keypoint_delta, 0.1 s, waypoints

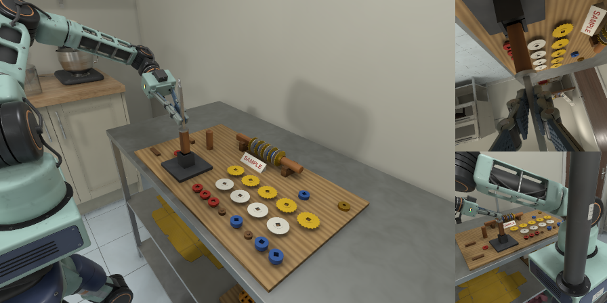R -144 315 752, 55 50 -67, 78 -1 63, 9. Base. Camera 510, 0 50 86, 100 -1 0

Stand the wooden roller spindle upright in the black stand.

R500507500507501506493502494 B500500500
